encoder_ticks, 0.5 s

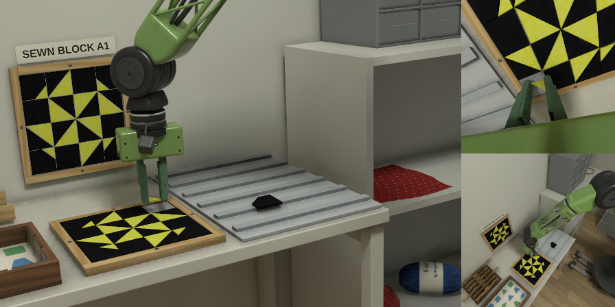R joints -7 51 87 0 42 -130, 964 116 31, 1 0 -100, 67 74 1, 23. Torso joints 607. Base. Camera 241 1071 442, 49 -83 -27, -87 -49 -5
1965,2631,3034,2050,2521,564,23,607,0,0,2048

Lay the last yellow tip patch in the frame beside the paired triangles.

1962,2630,3044,2050,2513,473,18,607,0,0,2048
